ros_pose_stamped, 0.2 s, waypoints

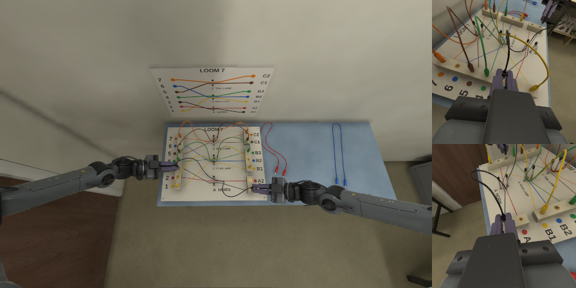R 316 -167 79, 14 86 -50, 99 -16 0, 10. L 412 185 79, 16 -85 -50, -98 -18 0, 10. Base. Head 0 69. Camera 216 0 861, 36 0 -93, 0 -100 0
right_pose: {position: {x: 0.3165, y: -0.1670, z: 0.0793}, orientation: {x: -0.660, y: -0.560, z: -0.382, w: 0.324}}
right_gripper: {position: 0.0100}
left_pose: {position: {x: 0.4117, y: 0.1850, z: 0.0788}, orientation: {x: 0.666, y: -0.553, z: 0.384, w: 0.321}}
left_gripper: {position: 0.0104}
base: {forward: 0.0000, left: 0.0000, turn_left: 0.000}
head: {pan: 0.000, tilt: 1.200}

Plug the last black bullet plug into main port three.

right_pose: {position: {x: 0.3169, y: -0.1677, z: 0.0683}, orientation: {x: -0.661, y: -0.560, z: -0.382, w: 0.323}}
right_gripper: {position: 0.0004}
left_pose: {position: {x: 0.4112, y: 0.1849, z: 0.0685}, orientation: {x: 0.664, y: -0.556, z: 0.383, w: 0.322}}
left_gripper: {position: 0.0005}
base: {forward: 0.0002, left: 0.0005, turn_left: 0.000}
head: {pan: 0.002, tilt: 1.200}
